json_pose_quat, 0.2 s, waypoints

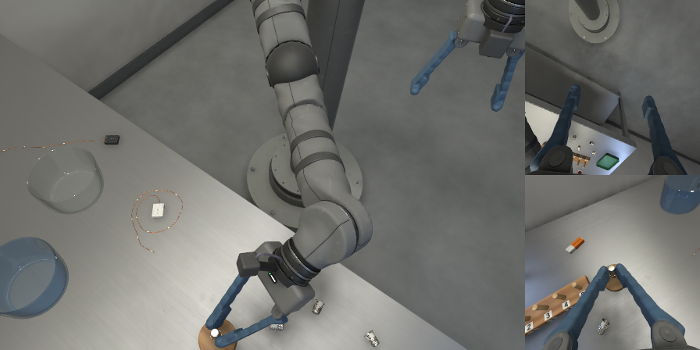R 767 -429 56, 27 -72 -63, -94 -35 0, 14. L 489 45 203, 0 0 -100, 47 88 0, 124. Camera 897 -393 692, -53 11 -84, 20 98 0
{"right": {"position": [0.767, -0.429, 0.056], "rotation": [0.244, 0.741, -0.518, 0.351], "gripper": 0.014}, "left": {"position": [0.489, 0.045, 0.203], "rotation": [0.000, 0.240, 0.971, 0.000], "gripper": 0.124}}

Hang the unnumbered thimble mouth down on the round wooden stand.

{"right": {"position": [0.767, -0.429, 0.041], "rotation": [0.243, 0.742, -0.518, 0.351]}}
